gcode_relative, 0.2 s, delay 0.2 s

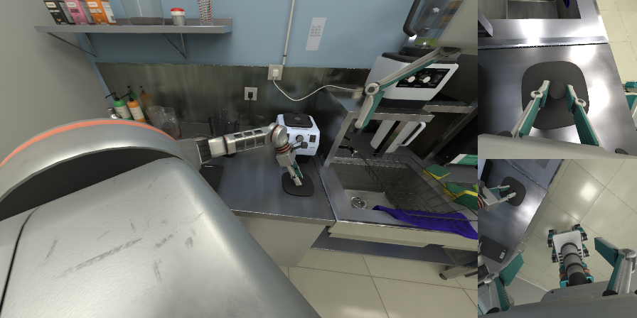R 416 52 1282, 0 0 -100, 0 -100 0, 144. L 651 301 839, 25 -49 -83, -89 -46 0, 36. Camera 93 66 1420, 47 60 -65, 78 -62 0

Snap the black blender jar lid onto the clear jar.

T2 G91 G1 X-0.5 Y0.8 Z23.0 A0.0 B0.0 C1.0 S25.8
